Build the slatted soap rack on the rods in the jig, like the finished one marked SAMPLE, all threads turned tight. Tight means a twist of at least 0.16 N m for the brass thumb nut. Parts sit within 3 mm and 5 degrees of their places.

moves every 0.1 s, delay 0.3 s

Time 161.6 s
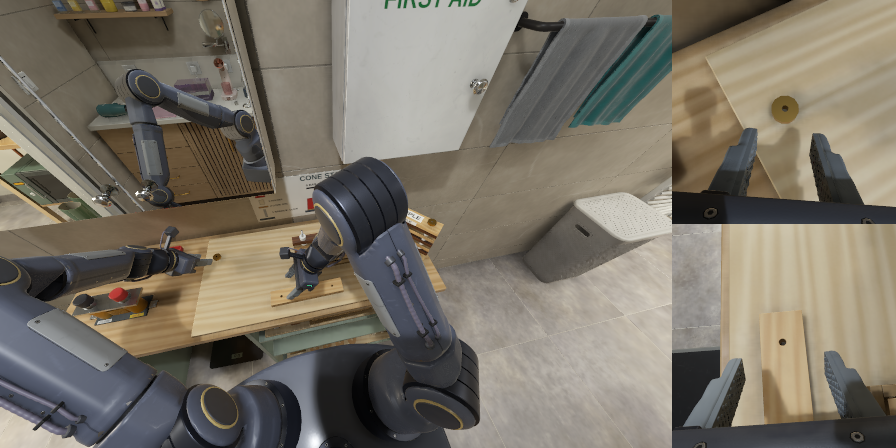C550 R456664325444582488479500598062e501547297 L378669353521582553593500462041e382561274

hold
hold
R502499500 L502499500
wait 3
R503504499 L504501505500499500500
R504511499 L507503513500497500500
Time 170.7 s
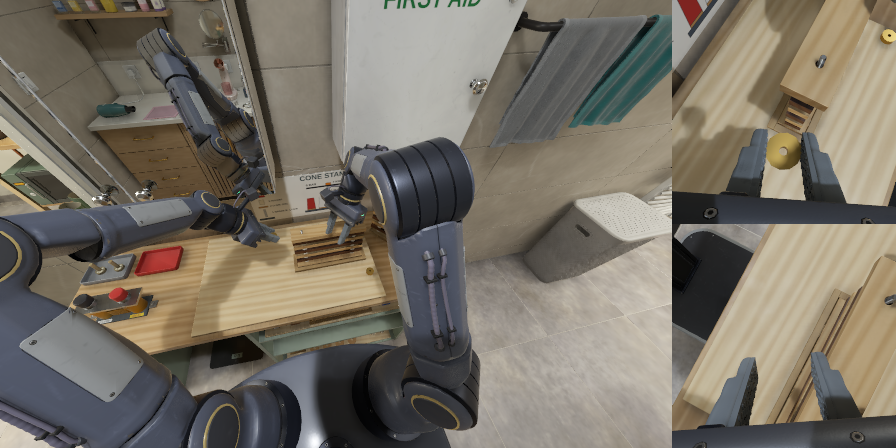C550 R493633348475593472426500567041e516540297 L451633354549582530552500415025e409541272

R517515494506482496500 L512502504
R517515495506482497500 L506503502
R518516495506481497500 L504501500
R517516496507481498500
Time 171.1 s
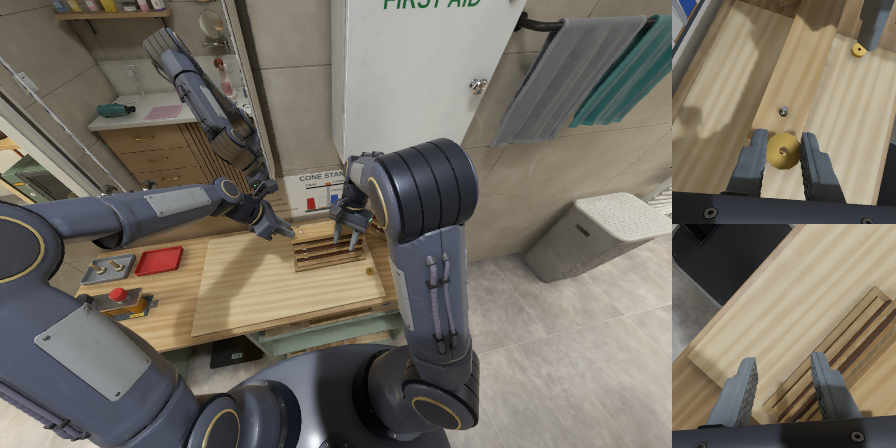C550 R500639345487596475411500545041e516539295 L460631355551582526546500411025e412541275

R517517496507482498500
R517517497507482499500
R517518498506482499500
R516517499506482499500
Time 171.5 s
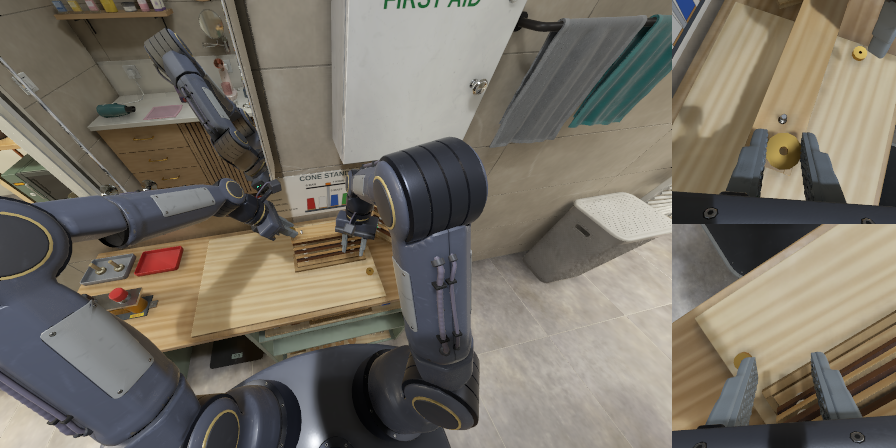C550 R507646344496598482402500520041e517538294 L461631355551582526546500411025e412542276

R517518499507481500500
R517519501507481501500
R516520503506481501500
R514521507505482500500
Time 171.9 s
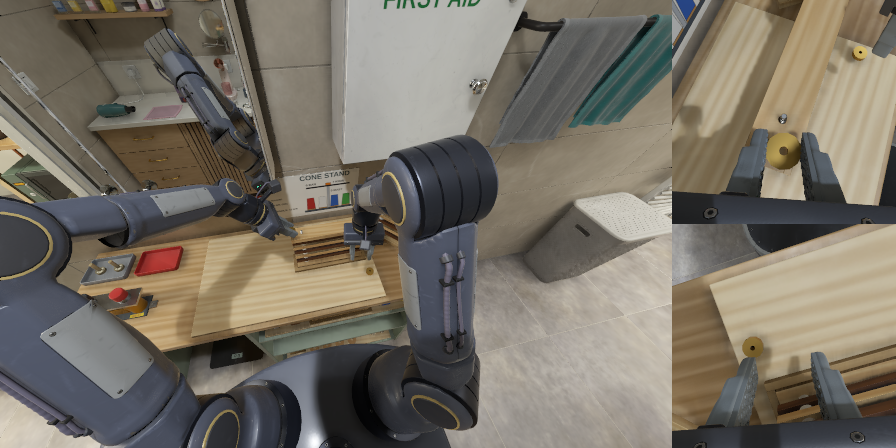C550 R513652344501599489400500496041e519538295 L461631355551582526546500411025e412542276

R512522510505482501500
R509520512503485501500
R506516512502489501500
R503513509501493500500
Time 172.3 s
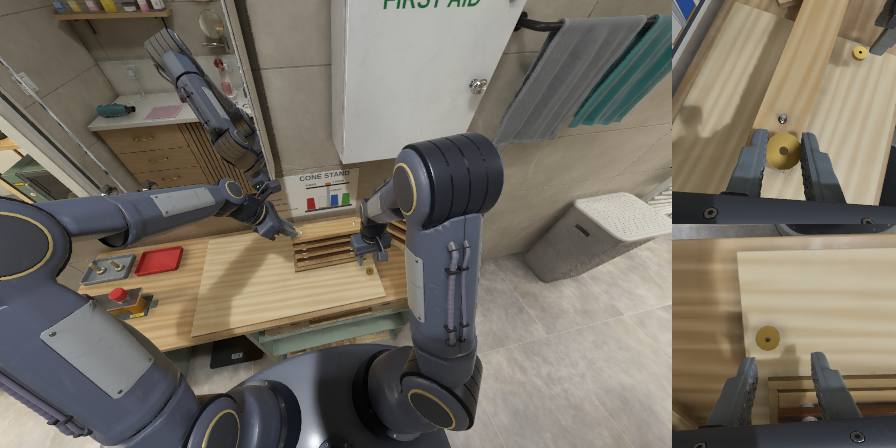C550 R520663347501600498406500466041e524540302 L461631355551582526546500411025e412542276

R503510504501496500500
R501506500
hold
hold
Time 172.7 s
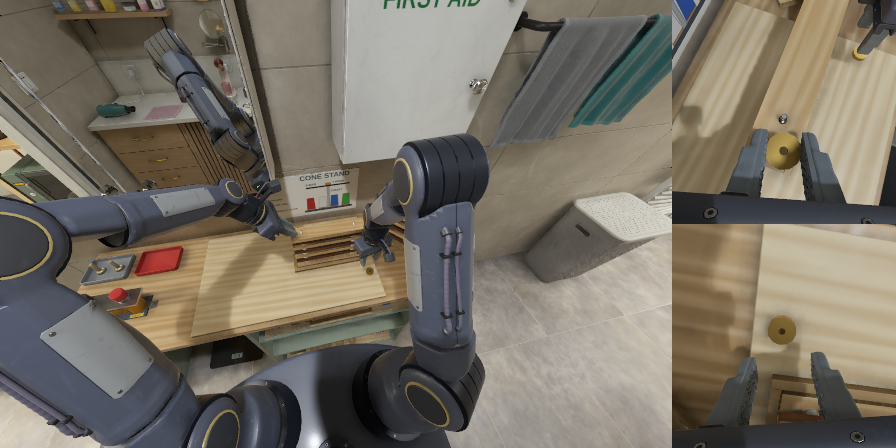C550 R522669350500600500410500456041e525544308 L461631355551582526546500411025e412542276

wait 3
L499500499
R500500499
hold
hold
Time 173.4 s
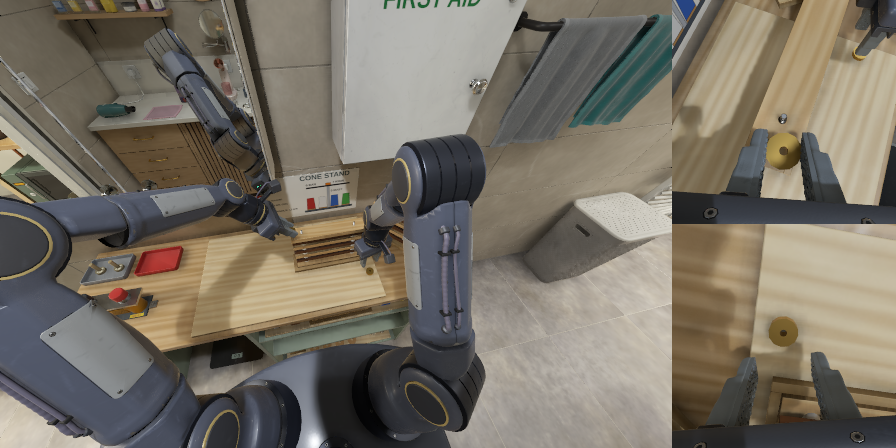C550 R522669350500600500410500455041e525544308 L461631355551582526546500411025e412542276

R500499499
R500500499
R501503496
R503508493500501500500
R504513492
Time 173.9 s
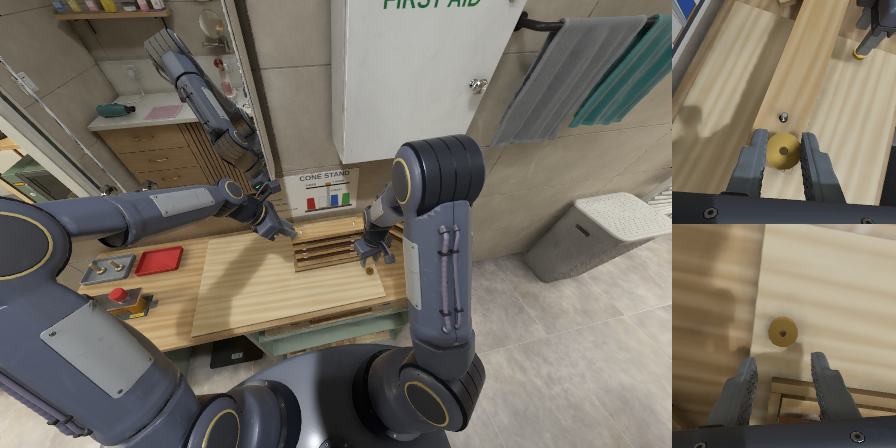C550 R522670350500600500410500455041e525544308 L461632355551582526546500411025e412542276

R504517492500501500500
R503519495500501500500
R501518497
R500512498
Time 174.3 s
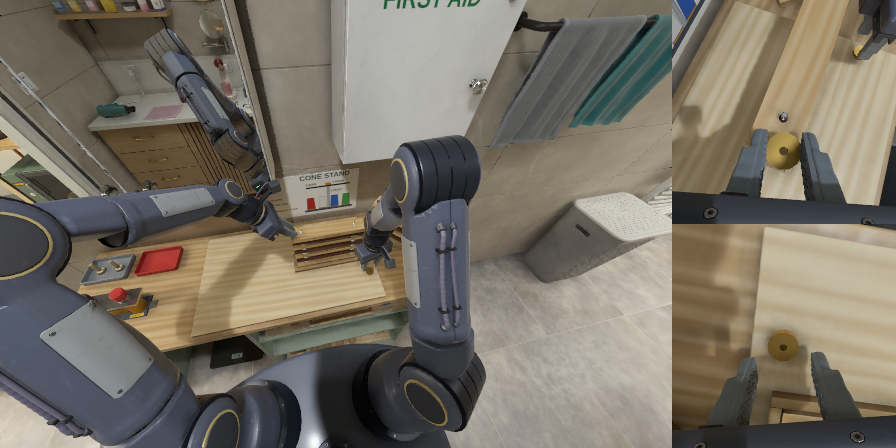C550 R523675348500600500410500456041e525546311 L461632355551582526546500411025e412542276

R501507498
R501502499
hold
hold
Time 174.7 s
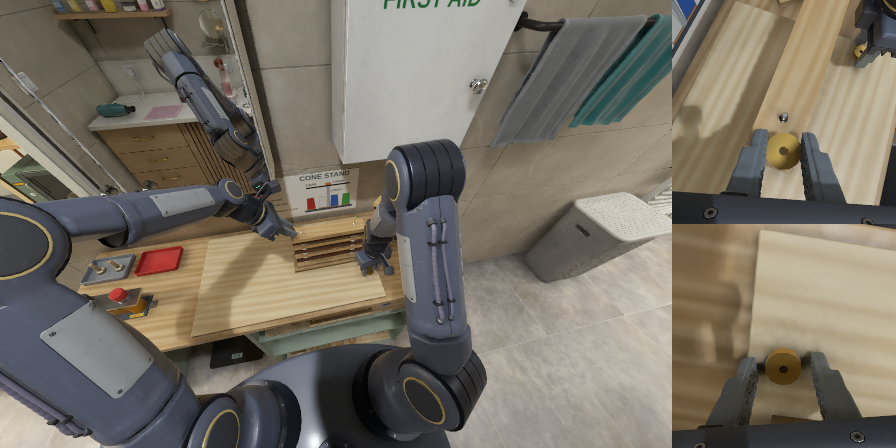C550 R523680347500600500410500457041e525550315 L461632355551582526546500411025e412542276

R500500499500500500477
hold
hold
hold
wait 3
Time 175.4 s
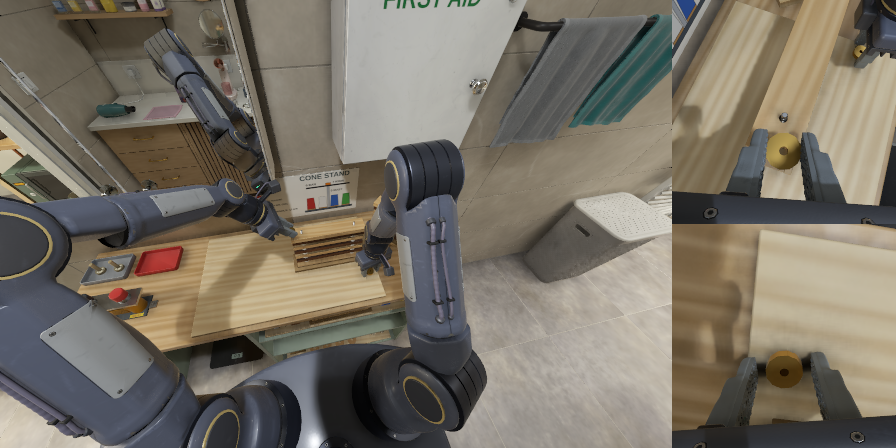C550 R523681347500600500410500457034e525550316 L461632355551582526546500411025e412542276

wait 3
R500496499
R500492499
R501485500500498500500
R503479501500496500500e503488485
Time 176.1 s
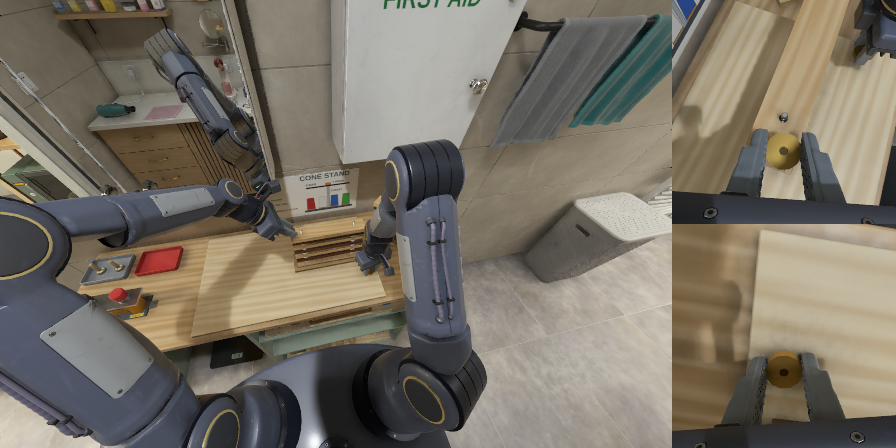C550 R523680347500600500410500457027e525550315 L461632355551582526546500411025e412542276

R506474502500491500500e508486482
R507473503500485500500e513486483
R509473504500482500500
R509475505500480500500
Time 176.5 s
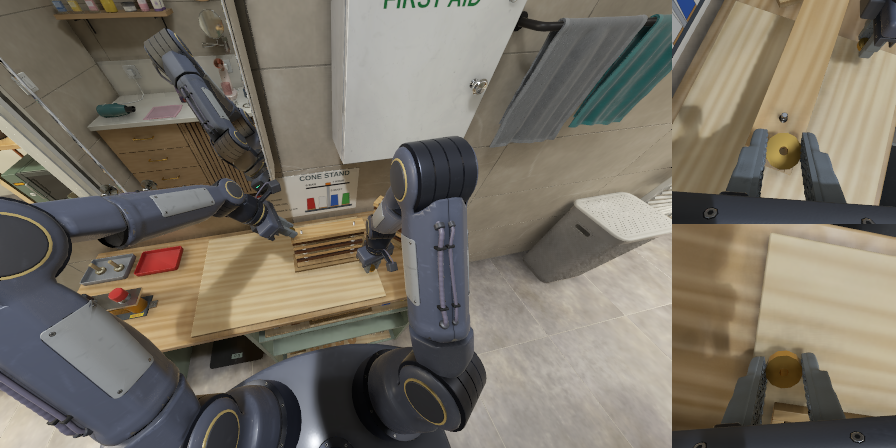C550 R524673347500600500413500451027e527545310 L461631355551582526546500411025e412542276

R508477505500481500500
R507477506500480500500
R505479507500480500500
R503480509500481500500
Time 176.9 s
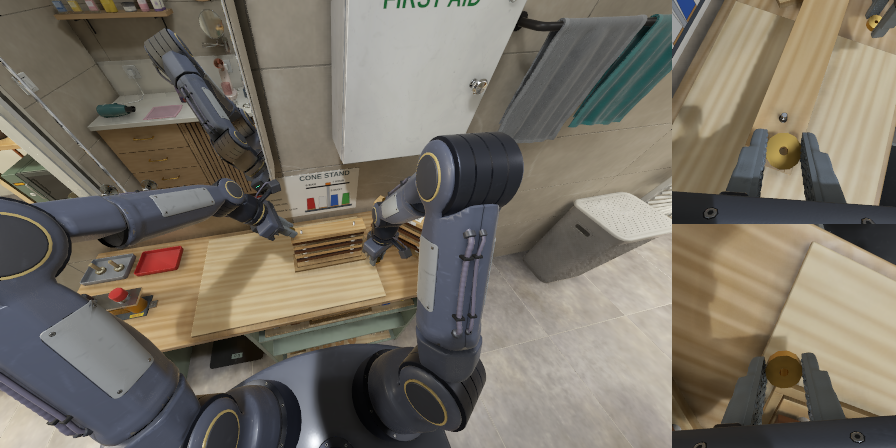C550 R527663349500600500427500432027e532541305 L461631355551582526546500411025e412542276

R500481510500481500500
R499480511500480500500
R498482511500481500500
R497482512501481500500
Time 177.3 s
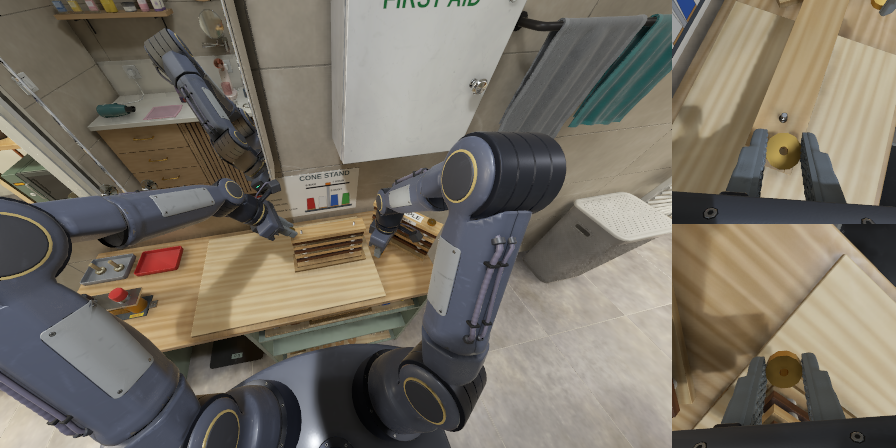C550 R529654354500600500452500412027e540538300 L461632355551582526546500411025e412542276

R497482512501481500500
R496482513500480500500
R495482513500480500500
R494482513500480500500
